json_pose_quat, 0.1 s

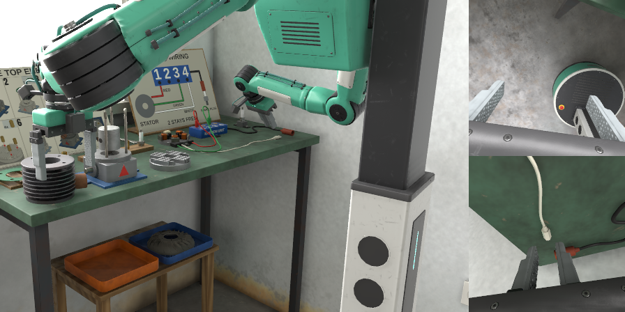R 499 -543 64, -15 -56 -81, 96 -29 3, 24. L 407 422 149, 0 0 -100, 0 -100 0, 110. Base. Camera -439 1086 473, 53 -80 -27, -83 -56 3
{"right": {"position": [0.499, -0.543, 0.064], "rotation": [0.192, 0.767, 0.565, -0.236], "gripper": 0.024}, "left": {"position": [0.407, 0.422, 0.149], "rotation": [0.001, 1.000, 0.000, -0.001], "gripper": 0.110}, "base": [0.000, 0.000, 0.000]}

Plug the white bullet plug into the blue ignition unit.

{"right": {"position": [0.497, -0.547, 0.055], "rotation": [0.198, 0.753, 0.573, -0.254]}, "left": {"position": [0.408, 0.422, 0.149]}}
